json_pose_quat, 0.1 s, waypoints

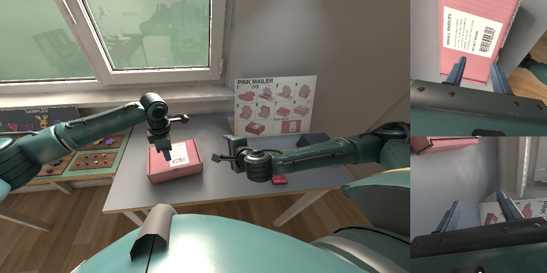R 438 -199 138, 83 0 -56, 56 1 83, 70. L 481 28 127, 5 0 -100, -100 -1 -5, 48. Base. Head -15 45. Camera 108 -21 558, 68 -18 -71, -26 -97 0
{"right": {"position": [0.438, -0.199, 0.138], "rotation": [0.332, 0.622, 0.628, 0.329], "gripper": 0.070}, "left": {"position": [0.481, 0.028, 0.127], "rotation": [0.017, -0.712, 0.702, -0.016], "gripper": 0.048}, "base": [0.000, 0.000, 0.000], "head": [-0.261, 0.783]}

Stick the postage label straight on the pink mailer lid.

{"left": {"position": [0.480, 0.102, 0.153], "rotation": [0.015, -0.712, 0.702, -0.012], "gripper": 0.080}, "base": [0.001, 0.000, 0.000], "head": [-0.251, 0.769]}
